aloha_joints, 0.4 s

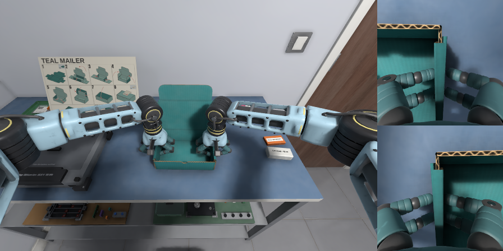R joints 88 28 -101 89 -92 78 153, 494 -92 863, 0 0 -100, 3 100 0, 13, tips 19 -17 107, 19 12 106, -19 12 106, -19 -16 107. L joints 86 32 -99 90 -94 79 148, 499 118 863, 0 0 -100, 1 100 0, 13, tips 19 16 107, 19 -13 105, -19 -13 105, -19 15 105. Torso joints 677. Base. Head 0 45. Camera 136 0 1379, 71 0 -71, 0 -100 0
[1.499, 0.562, -1.719, 1.575, -1.636, 1.381, 2.582, 0.12, 0.019, 0.016, 0.107, 0.019, -0.013, 0.105, -0.019, -0.013, 0.105, -0.019, 0.015, 0.105, 1.530, 0.489, -1.762, 1.557, -1.607, 1.356, 2.673, 0.11, 0.019, -0.017, 0.107, 0.019, 0.012, 0.106, -0.019, 0.012, 0.106, -0.019, -0.016, 0.107, 0.677, 0.000, 0.000, 0.000, -0.001, 0.784]

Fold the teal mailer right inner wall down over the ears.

[1.500, 0.555, -1.717, 1.572, -1.633, 1.386, 2.576, 0.26, 0.019, 0.022, 0.109, 0.019, -0.024, 0.109, -0.019, -0.023, 0.109, -0.019, 0.022, 0.109, 1.530, 0.483, -1.761, 1.554, -1.606, 1.357, 2.675, 0.27, 0.019, -0.022, 0.109, 0.019, 0.024, 0.109, -0.019, 0.024, 0.109, -0.019, -0.023, 0.109, 0.677, 0.000, 0.000, -0.001, -0.003, 0.783]
